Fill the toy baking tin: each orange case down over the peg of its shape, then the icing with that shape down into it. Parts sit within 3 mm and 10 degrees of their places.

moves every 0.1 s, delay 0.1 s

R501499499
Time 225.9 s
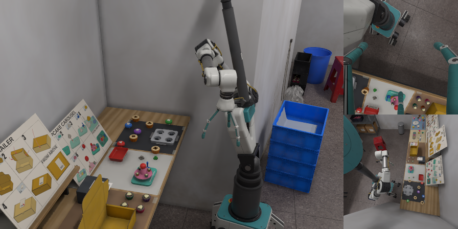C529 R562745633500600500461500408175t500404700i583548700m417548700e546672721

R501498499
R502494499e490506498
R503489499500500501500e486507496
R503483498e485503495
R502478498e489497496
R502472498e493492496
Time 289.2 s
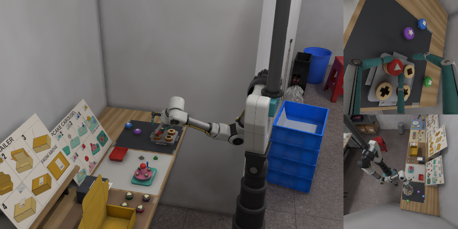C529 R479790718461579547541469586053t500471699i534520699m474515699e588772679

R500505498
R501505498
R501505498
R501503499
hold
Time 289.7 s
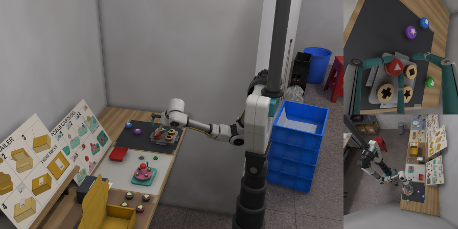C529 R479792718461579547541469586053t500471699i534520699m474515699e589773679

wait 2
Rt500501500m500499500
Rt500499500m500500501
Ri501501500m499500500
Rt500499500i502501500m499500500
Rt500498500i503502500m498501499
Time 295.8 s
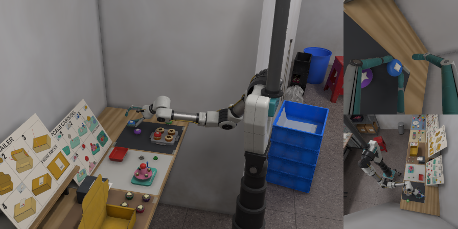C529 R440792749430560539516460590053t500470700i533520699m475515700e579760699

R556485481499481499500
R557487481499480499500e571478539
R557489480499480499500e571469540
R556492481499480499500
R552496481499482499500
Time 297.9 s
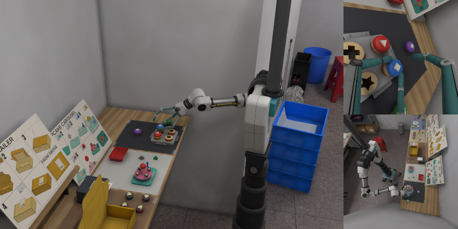C529 R482791733422563499469464588053t500470700i533520699m475515700e630740724

R501505499
R500504499
hold
hold
hold
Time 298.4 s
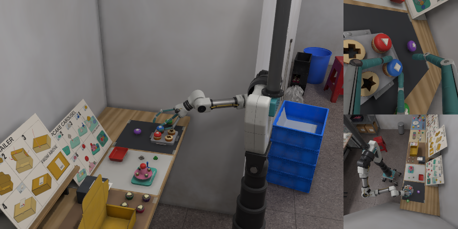C529 R482793733422563499469464588053t500470700i533520699m475516700e629742723

Rt500501500m500499500
Rt500501500m500499500
R501499498t500499500i501500500m499500500
Rt500499500i501501500m499500500
Rt500498500i502501500m499500500
Rt500498500i503502500m498501500
Rt500493500i505503500m494503500
Ri503502500m493503500
Ri501500501
R499497499i498499501
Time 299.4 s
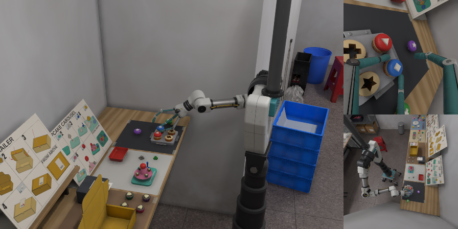C529 R482793733422563499469464588066t500462700i538522699m469519700e629742723

R495491498501502500500i497498500
R487485497501504500500i496498500
R474482496501508500500
R461483494501512501500i498499500
R450488493501516501500
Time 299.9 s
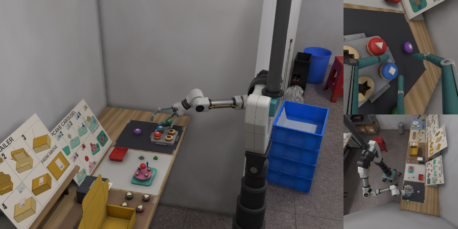C529 R478789733422563503473463589065t500462700i534520700m467519700e625745722

R445493493502517501500
R447499494502516501500e437530465
R453504495502514501500e445521469
R466509496501510500500
R479509498501506500500
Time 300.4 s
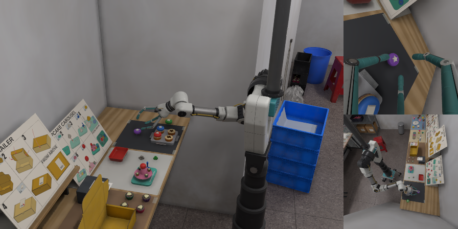C529 R456788732424562521493461592065t500461700i534520700m466519700e600759708

R490506499
hold
hold
hold
R500500499
R499505500
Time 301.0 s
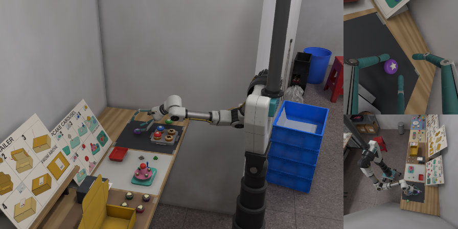C529 R451790732426562525498461592065t500461700i534520700m466519700e594761703

R497510501500501501500
R496513501
R495513500
R496511500
R497508500
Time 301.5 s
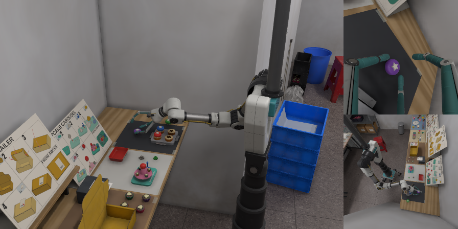C529 R449795733425562526499461592065t500461700i534520700m466519700e593762701

hold
hold
hold
Rt500510500m509495500
hold
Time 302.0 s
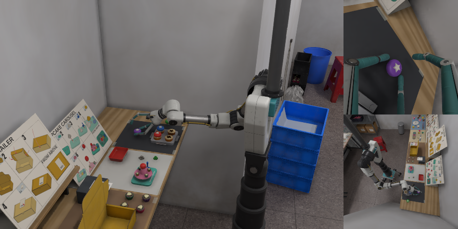C529 R448797734425561526499461592065t500462700i534520700m467519700e592763700

hold
hold
Rt500503499m503496499
Rt500504499m505495499
Rt500505498m506493498
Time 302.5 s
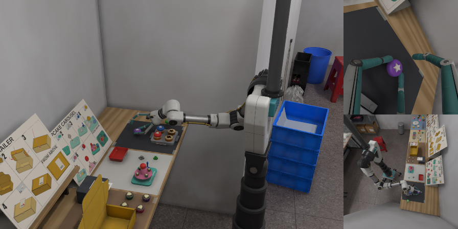C529 R448797734425562526499461592054t500470700i534520700m474516700e592763700

Rm507492498
Rt500505498m507491497
Rm507490497
hold
hold
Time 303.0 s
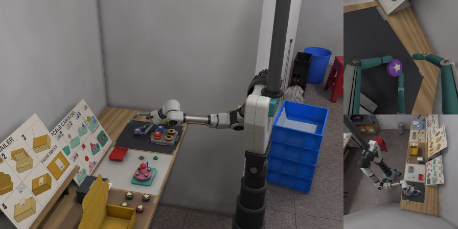C529 R448797734425562526499461592053t500470699i534520700m475515699e592763700

R504490498500501500500
R509480498500502500500
R520471497500506500500
R532468495500509499500e519502501
R545470493500513499500e526506497
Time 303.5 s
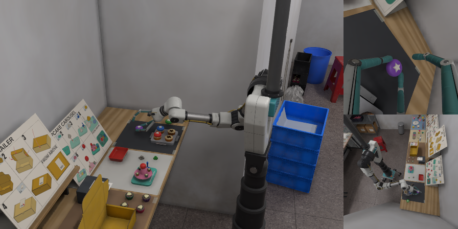C529 R452791733427562528503461592053t500470699i534520700m475514699e594763701

R554472494500515499500
R559479493499517498500
R561483493499518498500
R562490493499519498500e531512482
R562497493499519499500e533511480
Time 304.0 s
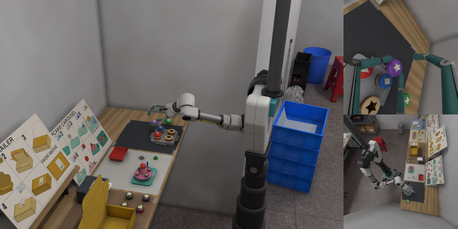C529 R477781732436564544523462590053t500470699i534520700m475514699e606767697

R556506494499517499500e532510480
R547514495500515499500e529509480
R531518496500510499500
R518518497500506499500
R508512498
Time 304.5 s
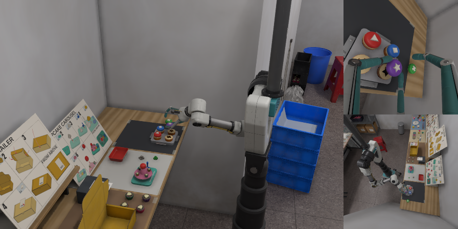C529 R498786731447565555541463583053t500470699i534520700m475514699e619771689

R503506498
hold
hold
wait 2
R501499500
R501500500
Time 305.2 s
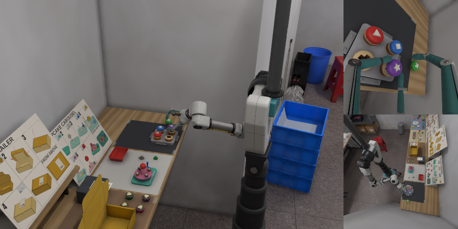C529 R499788731449565556542462583053t500470699i534520700m475514699e621772687

R502501500
R501502499
R501503499
R500504499
R500504499
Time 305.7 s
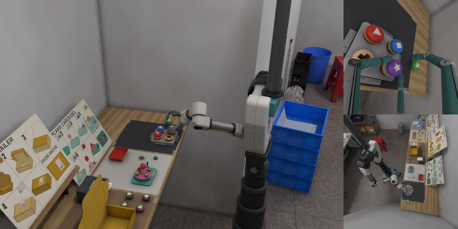C529 R499790731449565556542462583053t500470699i534520700m475514699e622772687

R500505499
R501505498
R501505498
hold
R500501499
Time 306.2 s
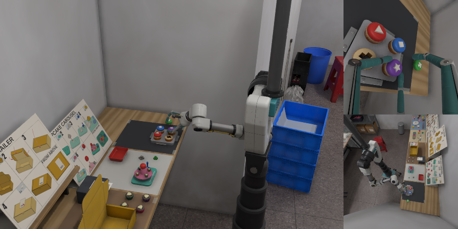C529 R499792731449565556542462583053t500470699i534520700m475514699e622772686

hold
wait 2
Rt500501500m500500501
Rt500499500m500500501
Ri501501500m499500500
Rt500498500i502501500m499500499
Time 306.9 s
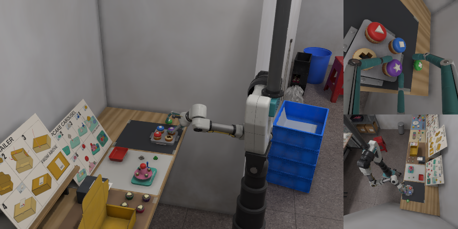C529 R499793731449565556542462583054t500470699i534520700m474516700e622772686

Rt500498500i503502500m498500499
Rt500497500i503502500m497501500
Rt500496500m496502500
Rt500496500i500499500m494503500
R501494501t500497501i498499500
R500486504500501500500t500498501i497498500
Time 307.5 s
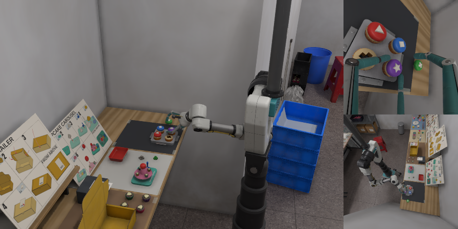C529 R499793731449565556542462583064t500464699i537522700m469518699e623772686

R499480513500503500500i497498500e490496510
R497478527500507500500e483495514
R496482540501510500500e478494516
R495490550501512500500e475494515
R494498552501512500500e477495513
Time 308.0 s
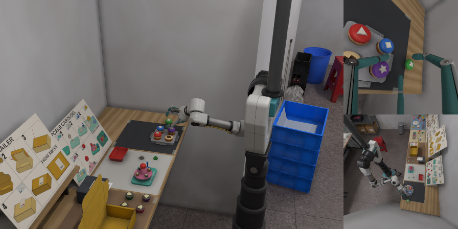C529 R499786740452565559547462580065t500462700i534519700m467519699e617771690

R494506548500510500500
R495511538500508500500
R496512526500505500500
R497510515
hold
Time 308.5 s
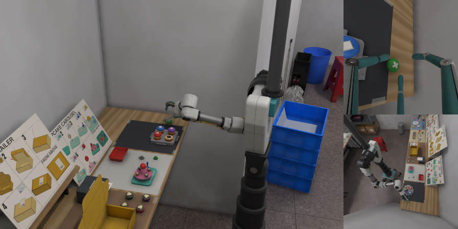C529 R496789759461565565558462572065t500462700i534519700m467519699e609769693

hold
hold
hold
R500505501501501500500
R499510503
R498514504
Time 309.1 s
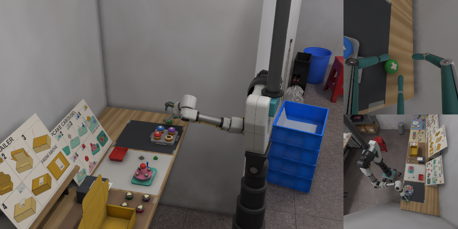C529 R496791762462565566559462571065t500462700i534519700m467519699e608769693

R498513504
R498511503e501499502
R499508502
hold
hold
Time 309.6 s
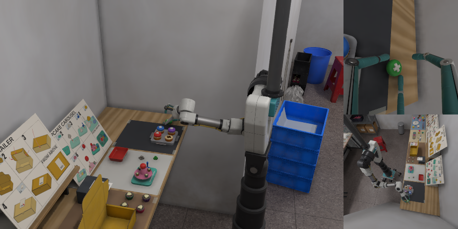C529 R495797764462564567559462571065t500462700i534519700m467519699e608770693

hold
hold
R500499499t500510500m508495501
hold
Rm507497500
Rm503498500
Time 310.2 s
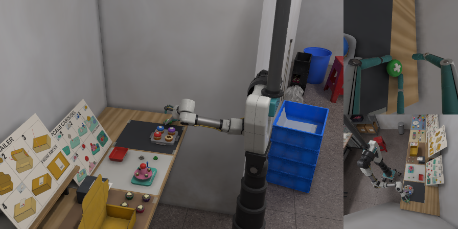C529 R495797764462565566559462571057t500468700i534519700m471516700e608770693

Rt500502499m505497498
Rt500503499m506495498
Rt500504499m506494497
Rt500505499m505493498
Rt500506499m505492498
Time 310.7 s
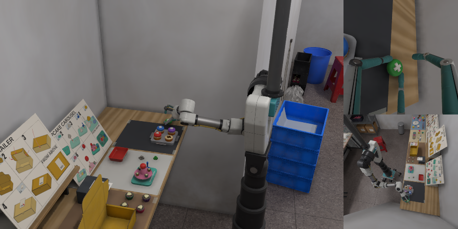C529 R495798764462565566559462571053t500470700i534519700m476515699e608770693

Rt500507499m504492499
hold
hold
hold
R501489495500499500500
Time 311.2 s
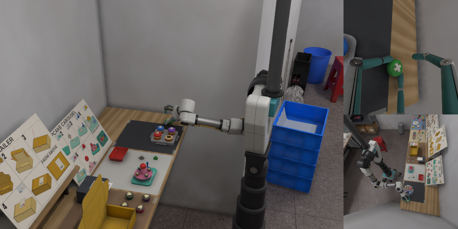C529 R495797764462565566559462571053t500471700i534519700m474515700e608770693

R501479489500496500500
R502469477500491500500
R503466465500486500500e520495509
R503468454500482500500e527494510
R503473446500479500500e530492510
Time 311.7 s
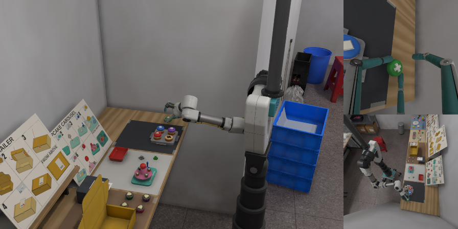C529 R495791759458565564554462575053t500471700i534519700m474515700e611769694

R503480442499477499500
R503485441499476499500
R503491441499476499500e530491509
R502497442499476500500e529490509
R502505447499478500500e528490507
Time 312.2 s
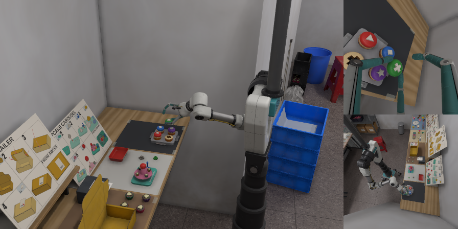C529 R495781732439565545525462589053t500471700i534519700m474515700e624766697

R502512454499481500500e524492504
R501517468500487500500
R500518481500492500500
R500513491
hold
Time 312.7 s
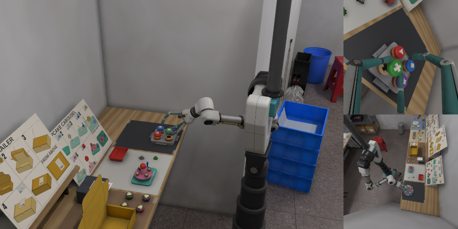C529 R495786714430566528502462593053t500471700i534519700m474515700e632764698

hold
hold
hold
R500500498
R500502498501500499500
R500504497
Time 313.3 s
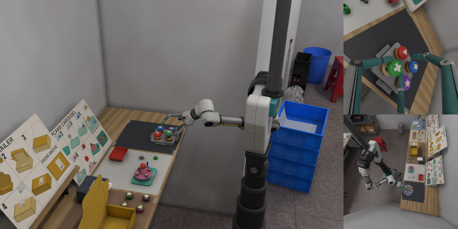C529 R495789713430566527501462593053t500471700i534519700m474515700e633764697

R500504498
R500505499
R501505499
R501505499
R501505499
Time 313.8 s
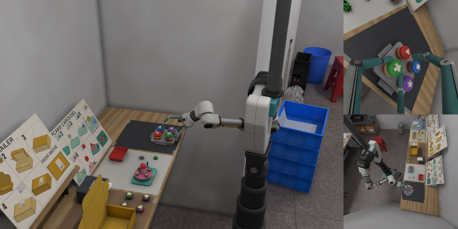C529 R495791713430566528500462592053t500471700i534519700m474515700e633765696

R500504499
hold
hold
hold
Rt500499500m501500500
Rt500499500
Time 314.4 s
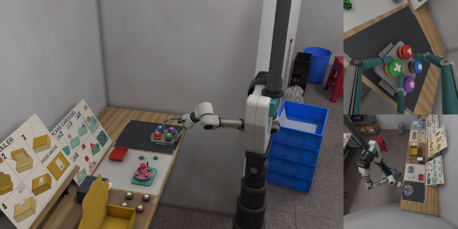C529 R495793713430566528500462592053t500471700i534519700m474515700e633765695

Rm499500500
Ri501501500
Rt500499500i502501500m498500500
Rt500498500i503502500m498501500
Rt500492500i505503500m493503500
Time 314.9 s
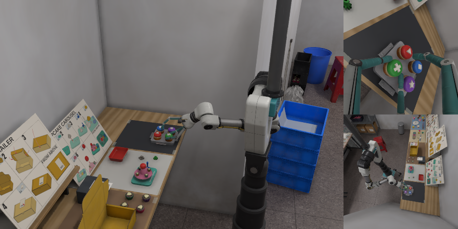C529 R495793713430566528500462592057t500469700i535520700m472516700e633765696

Rt500492500i503502500m494503500
Rt500495500i501500500
R501497499i498499500m499501500
R501488499i497498500
R502476498501500501500i496498500e500493511
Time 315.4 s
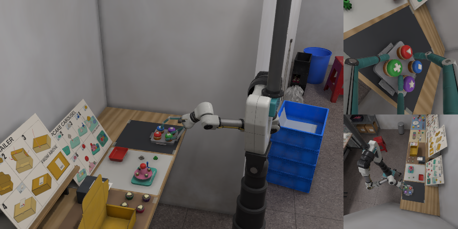C529 R495792713430566528500462592068t500461700i537521700m466519700e633765696

R503461497501500503500e501491513
R506451496502500505500
R509447495503500508500
R511451494503500509500
R511461495502500508500
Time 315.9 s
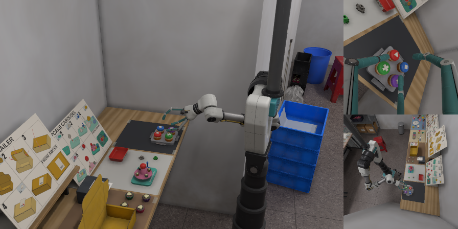C529 R497775712426561529503459591066t500461700i534520700m466520700e634763699

R509472495502500505500
R506484497501500503500
hold
hold
hold
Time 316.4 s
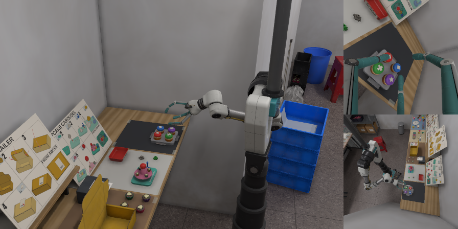C529 R499765711422555530505458591066t500461700i534520700m466520700e637762699

hold
hold
hold
hold
hold
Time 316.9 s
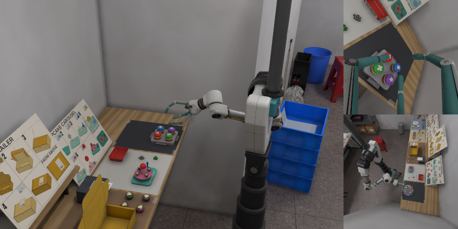C529 R499765711422555530505458591066t500461700i534520700m466520700e638762698

hold
hold
hold
hold
hold
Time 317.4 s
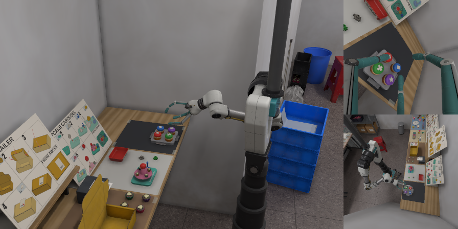C529 R499765711422555530505458591066t500461700i534520700m466520700e638762698

done
